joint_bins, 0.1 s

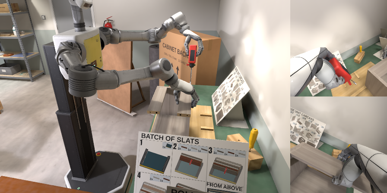R joints 65 69 -69 112 55 -54 73, 706 -253 1013, 2 22 -98, 100 -1 2, 53, tips 13 17 134, 25 86 135, 6 87 135, -11 87 131. L joints 72 46 -45 103 63 -77 65, 728 73 1169, -2 -34 -94, -99 14 -3, 35, tips 14 -25 134, 20 -77 135, 5 -76 135, -12 -64 129. Torso joints 861. Base. Camera 717 -1175 1509, -20 87 -45, 98 21 -3

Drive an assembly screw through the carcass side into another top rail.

128 128 128 128 128 128 128 95 128 128 128 128 128 128 128 128 128 128 128 128 114 132 138 129 134 143 125 49 128 128 128 128 128 128 128 128 128 128 128 128 128 128 128 128
